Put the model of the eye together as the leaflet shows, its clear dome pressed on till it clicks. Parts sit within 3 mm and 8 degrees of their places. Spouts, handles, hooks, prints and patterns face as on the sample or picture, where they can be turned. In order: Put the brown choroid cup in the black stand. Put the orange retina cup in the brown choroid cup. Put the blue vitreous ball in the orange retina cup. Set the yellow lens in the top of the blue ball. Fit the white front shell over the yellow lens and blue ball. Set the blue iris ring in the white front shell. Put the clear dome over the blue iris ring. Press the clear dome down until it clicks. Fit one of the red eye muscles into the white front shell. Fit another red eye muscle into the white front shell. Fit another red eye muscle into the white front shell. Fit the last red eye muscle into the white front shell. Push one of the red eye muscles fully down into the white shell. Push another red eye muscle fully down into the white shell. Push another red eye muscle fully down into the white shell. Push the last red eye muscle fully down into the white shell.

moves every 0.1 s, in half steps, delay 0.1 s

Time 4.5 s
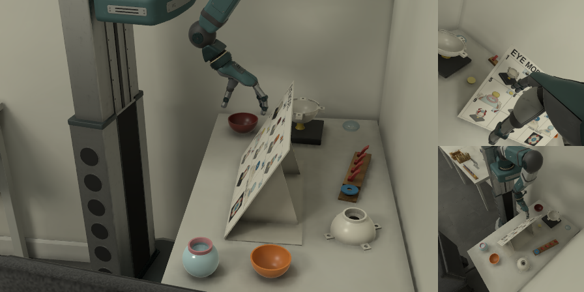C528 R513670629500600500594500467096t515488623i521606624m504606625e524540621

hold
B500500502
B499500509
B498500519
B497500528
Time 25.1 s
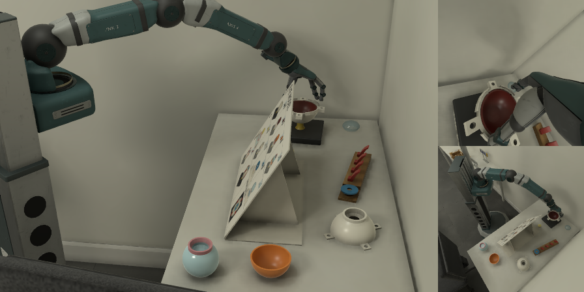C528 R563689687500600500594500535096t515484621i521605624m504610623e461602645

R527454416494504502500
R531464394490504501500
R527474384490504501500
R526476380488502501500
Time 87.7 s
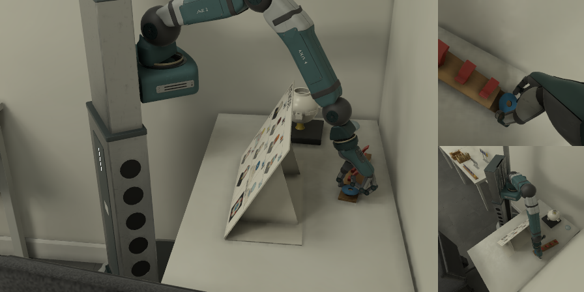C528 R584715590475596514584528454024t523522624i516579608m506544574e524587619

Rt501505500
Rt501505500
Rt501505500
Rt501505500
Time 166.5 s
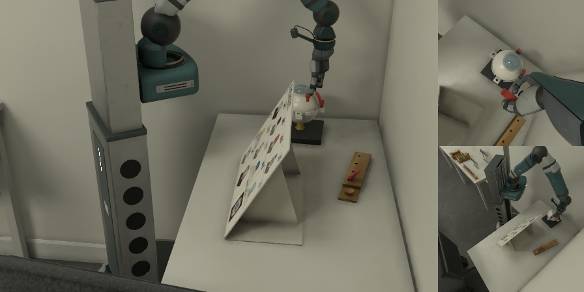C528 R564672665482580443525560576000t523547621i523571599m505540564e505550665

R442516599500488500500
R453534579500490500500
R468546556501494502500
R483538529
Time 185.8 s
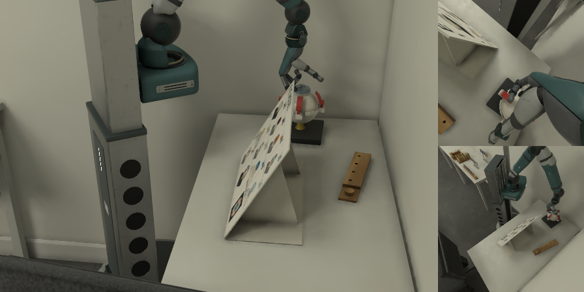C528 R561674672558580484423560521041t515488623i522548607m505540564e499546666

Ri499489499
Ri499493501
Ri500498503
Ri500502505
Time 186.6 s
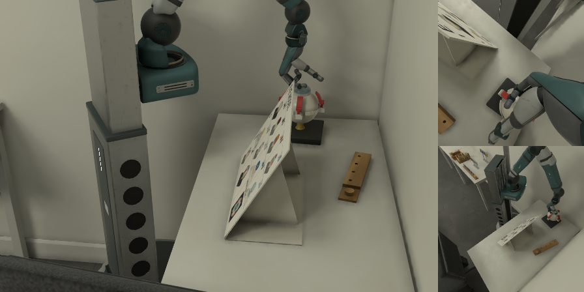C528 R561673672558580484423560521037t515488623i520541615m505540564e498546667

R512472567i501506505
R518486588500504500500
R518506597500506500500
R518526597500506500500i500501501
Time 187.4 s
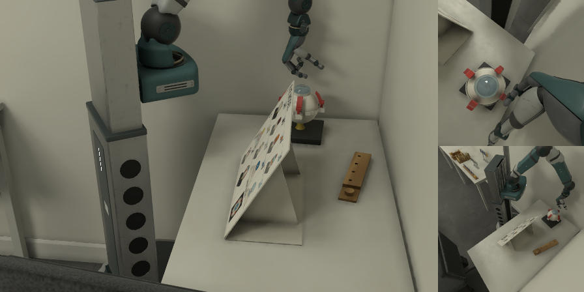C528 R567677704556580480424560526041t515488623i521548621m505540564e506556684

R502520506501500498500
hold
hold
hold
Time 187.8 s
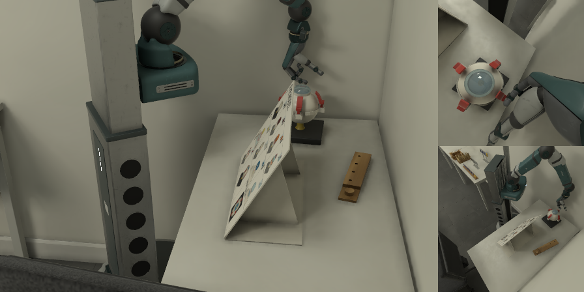C528 R567681706557580480425560527041t515488623i521548621m505540564e507557684

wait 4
R499500498
R499504496
R499520496
R499536498
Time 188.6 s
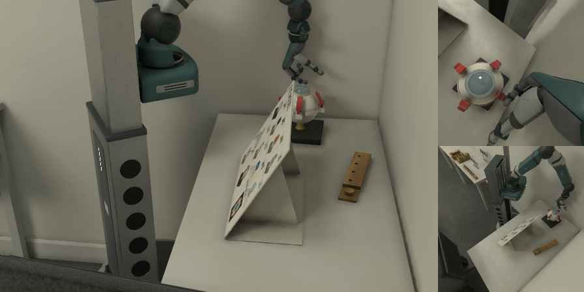C528 R567683705557580480425560527041t515488623i521548621m505540564e508558685

R500534500
R498526501
R498518499
R499516498
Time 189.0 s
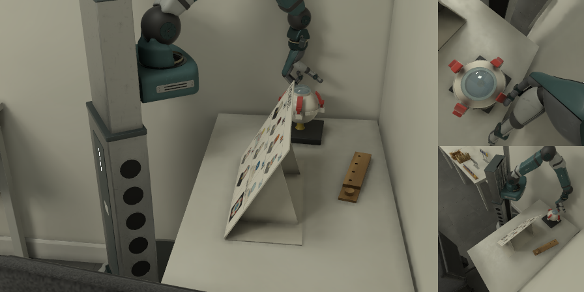C528 R567689705557580480425560527040t515488623i520545620m505540564e510561686

R501514498i500506503
R501510498i501510505
Ri501514506
Ri502516506
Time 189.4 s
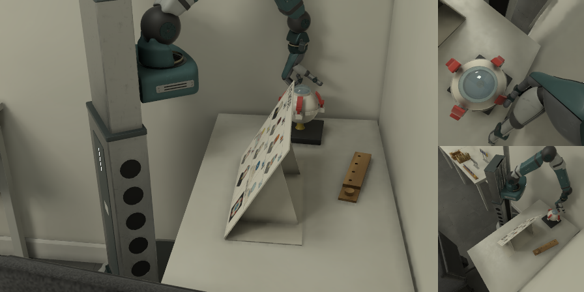C528 R567690705557580480425560527040t515488623i520545621m505540564e511562686

Ri502515505
hold
R499504498i502511504
R500500500499502502500i502509503
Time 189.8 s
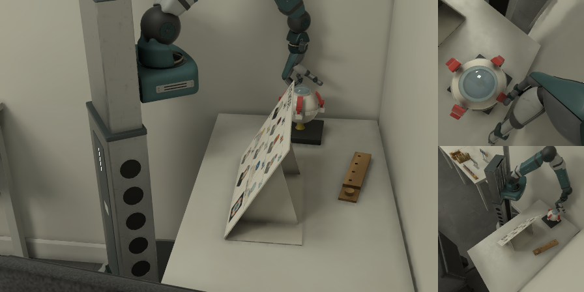C528 R567690705557580480425561527042t515488623i521549622m505540564e511562686

R504494501499506502500i501507502
R518484499500524500500i500504501
R532478497500544500500i499498499
R541482491500558500500i499493498
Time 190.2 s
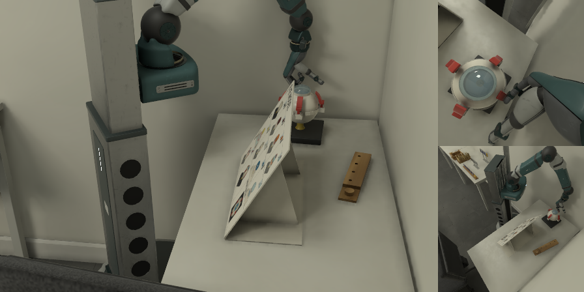C528 R570688705554580473429560536044t515488623i522555624m505540564e512562686

R543488484500564500500i499494498
R541490475500564500500
R537492469500564500500
R532494464500564500500
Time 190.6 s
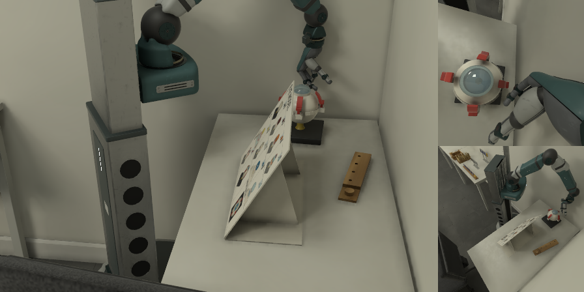C528 R578685700535580451453560564041t515488623i520548622m505540564e517566683

R527496462500564500500
R520496459499564498500
R513498455499564498500
R506500455500564500500
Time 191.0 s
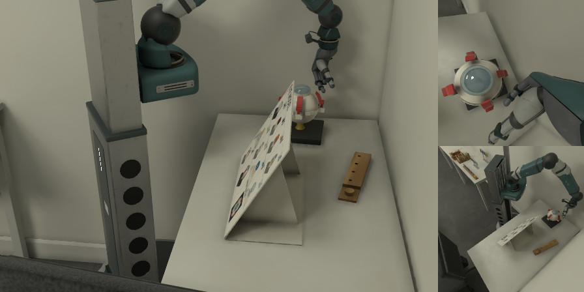C528 R582684691508580440488560579041t515488623i520548621m505540564e520568678

R501504456500562500500
R494510462500552500500
R490514472500538500500
R492518488500522500500
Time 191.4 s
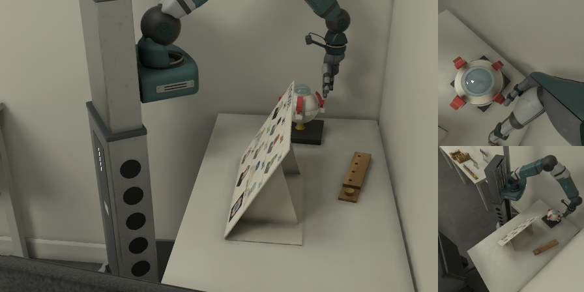C528 R580686681481580443524560576041t515488623i520548621m505540564e522569673

R498520499
R501518502
R500516500i501502501
R498514499i501506503
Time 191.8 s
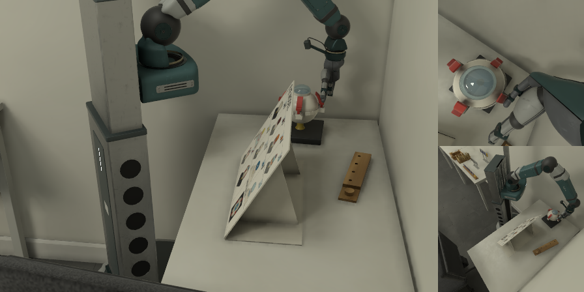C528 R580689681479580443527560575039t515488623i520544620m505540564e523571673

R498512499i502510504
Ri502515506
Ri503520507
Ri502522507
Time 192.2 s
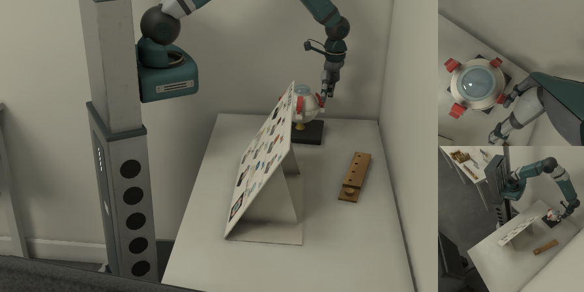C528 R580690681479580443527560575040t515488623i521547621m505540564e523571673

Ri501519506
Ri499514505
R499502498500500500500i499510504
R503496495500504500500i499507504
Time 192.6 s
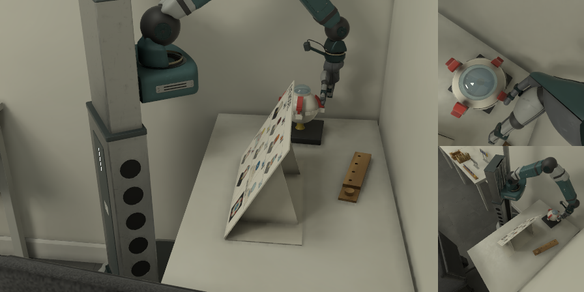C528 R580690681479580443527560575042t515488623i520551622m505540564e523571673

R504488482500522500500i500503502
R499482467500542500500i501497499
R491480459500556500500i501491496
R484484457500562500500i500493497
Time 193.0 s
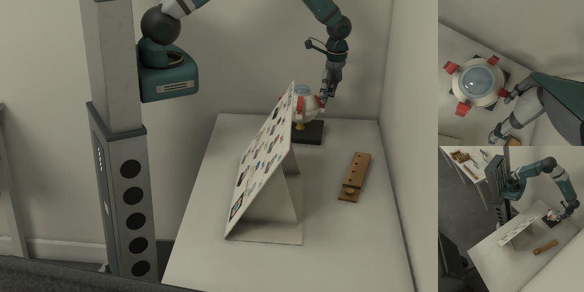C528 R579687676468580449543560567043t515488623i521552624m505540564e522568669

R477490461500564500500i500497498
R472492464500564500500
R466494468500564500500
R462496473500564500500
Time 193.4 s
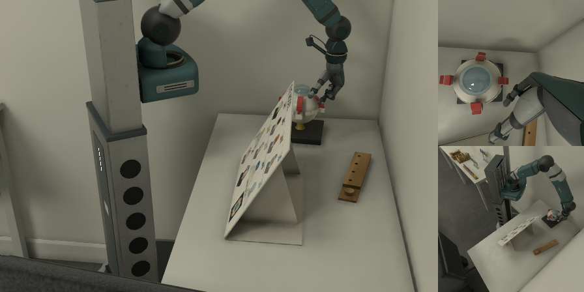C528 R573685669448580470569560540040t515488623i521547621m505540564e519563663

R457498478500564500500
R455498485500564500500
R455500494500562500500
R456502499500562500500
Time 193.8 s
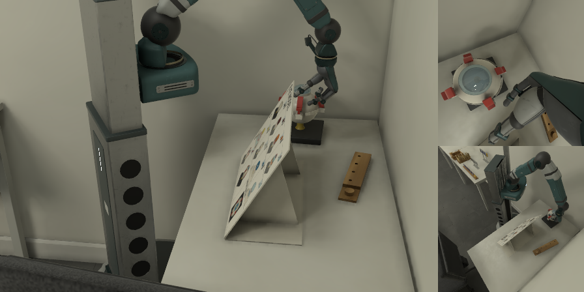C528 R563684666440580498580560503040t515488623i521547621m505540564e514557660

R462508504501554502500
R472514510501542502500
R488518508500524500500
R497518503
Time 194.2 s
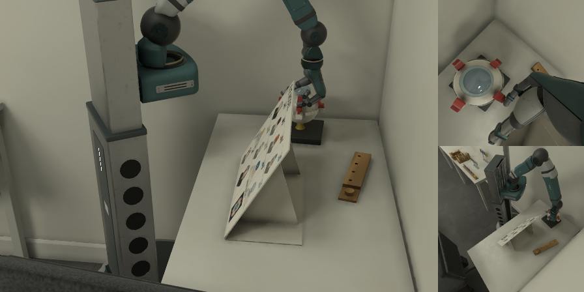C528 R556687668443580519575560474040t515488623i521547621m505540564e512556660

R500518500
R501516502i500502501
R501514502i500506503
R499512502i500510505
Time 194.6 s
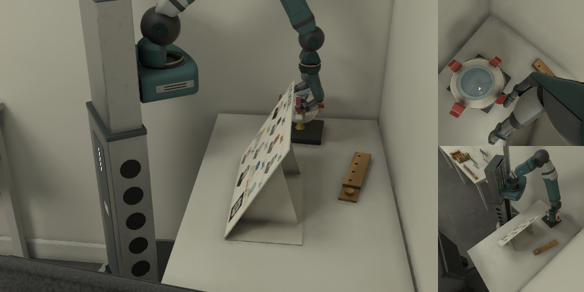C528 R556690668443580520575560473038t515488623i520543619m505540564e514557660

Ri499514506
Ri500517506
Ri501517505
Ri502515504
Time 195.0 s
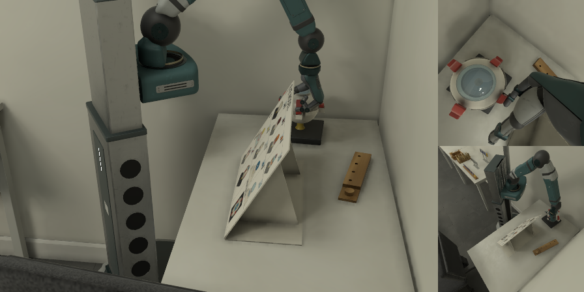C528 R556690668443580520575560473041t515488623i520549622m505540564e514558660

Ri504513504
R499500498i504510504
R497492497500504500500i503508504
R483486498500522500500i501504503
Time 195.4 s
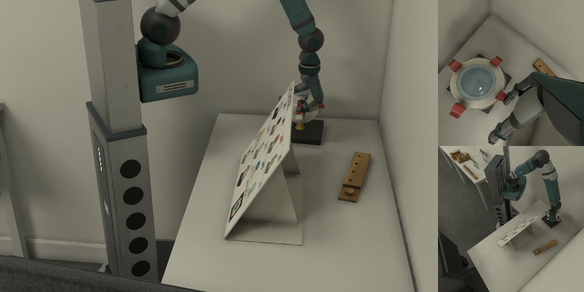C528 R556690668443580520575560473043t515488623i522551623m505540564e513557660

R467480501500542500500i498498500
R458480507500556500500i497492497
R459484515500562500500
R461490525501564502500i500496498
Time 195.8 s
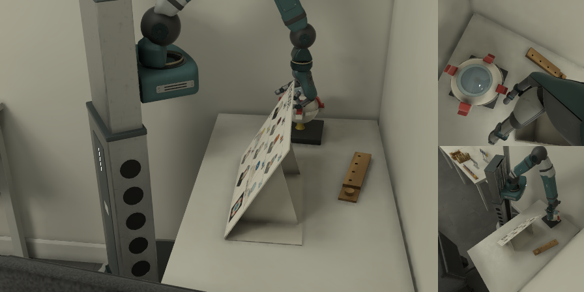C528 R549686670454580538562560450042t515488623i521550623m505540564e506551660

R463494531501564502500i500499499
R468494534500564500500
R473496536500564500500
R480498543500564500500
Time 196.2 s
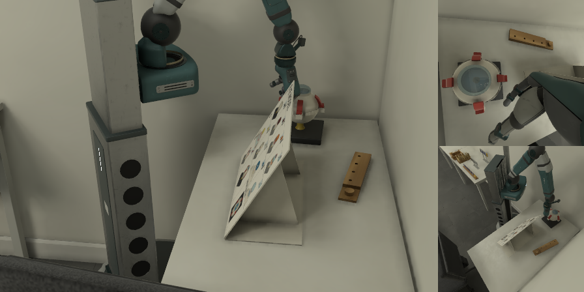C528 R543684677476580555532560427041t515488623i520547621m505540564e500547664

R485498545501566502500
R492500546501564502500
R499502544500562500500
R505508536500554500500
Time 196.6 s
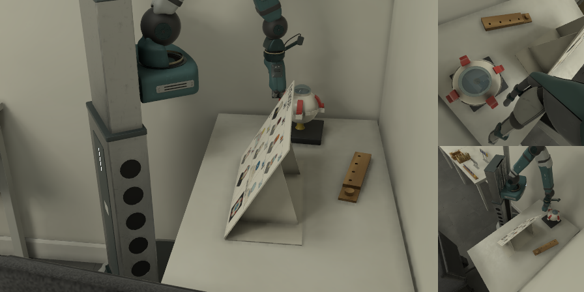C528 R541684687504580560494560420041t515488623i520547621m505540564e498546670

R509514527500542500500
R508518514500524500500
R503520505500510500500
R502518499
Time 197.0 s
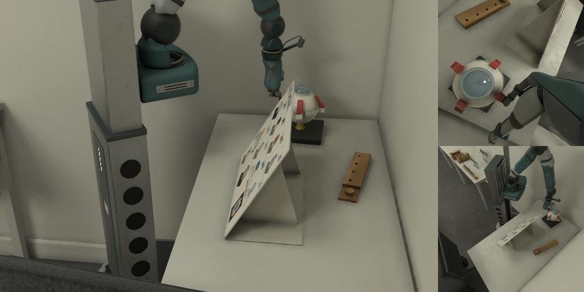C528 R543687692520580557474560425041t515488623i520547621m505540564e501549673

R502516499
R502514499i501506503
R502510499i502510504
R502506499i502514505
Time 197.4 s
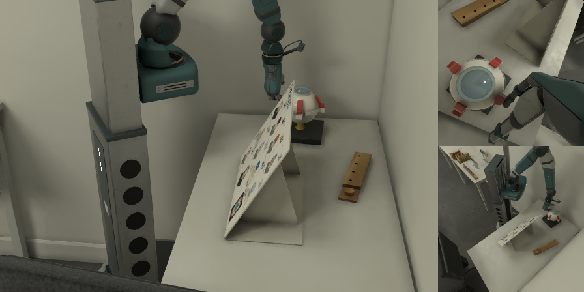C528 R543690692520580557473560425039t515488623i520544620m505540564e503551674

Ri502516506
Ri501515505
hold
Ri500512505
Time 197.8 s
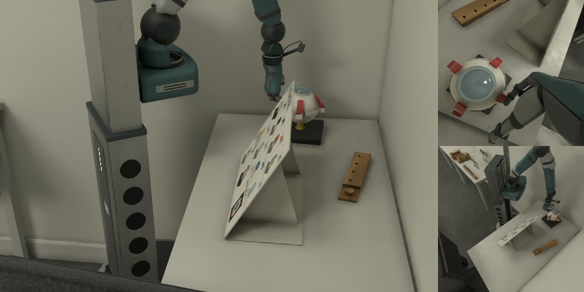C528 R544690692521580557473560425042t515488623i521549622m505540564e503551674

R498500499i500509505
R496494499i500507504
R494476500i500505502
R492456500i500500499
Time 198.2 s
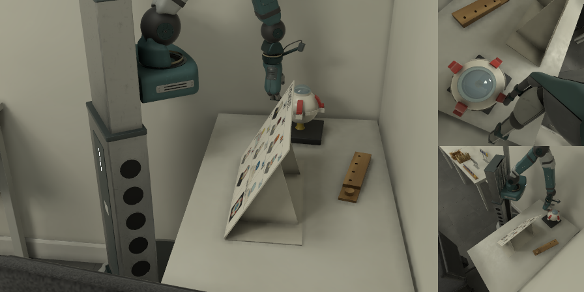C528 R543689692520580557473560425043t515488623i521553625m505540564e501549673

R494446500i500494497
R496448501i500494497
R498464501
R498482501
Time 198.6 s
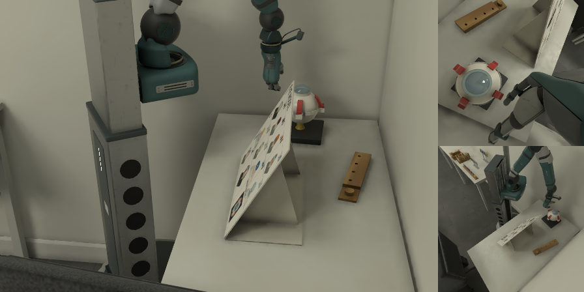C528 R542678692520580557473560425041t515488623i521548622m505540564e492543671

hold
R500498500
hold
hold
hold
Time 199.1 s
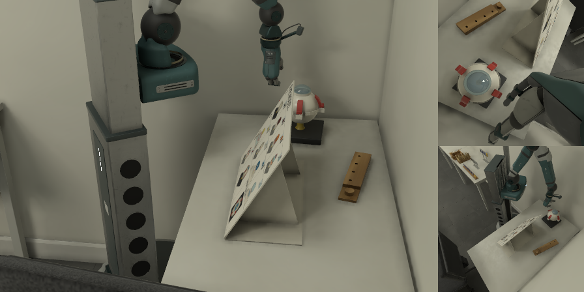C528 R542677692520580557473560425041t515488623i521548621m505540564e491543670

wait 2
R496492501
R492480502500498500500
R485460504500496500500
R477444506500496500500
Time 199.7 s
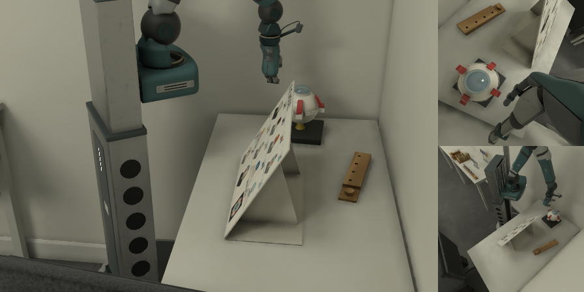C528 R540672693519580557474560424041t515488623i521548621m505540564e486540669

R473436507500496500500
R474440505500494500500
R485460504
R492480502
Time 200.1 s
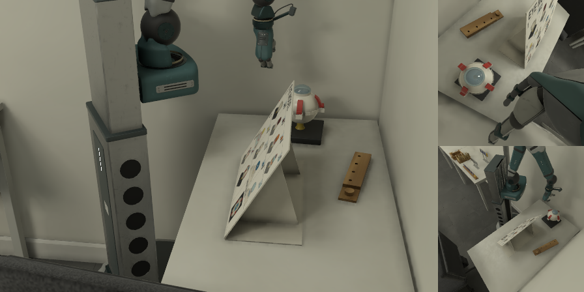C528 R535660694518580558477560424041t515488623i521548621m505540564e473536665

R498492501
hold
R500500500
hold
hold
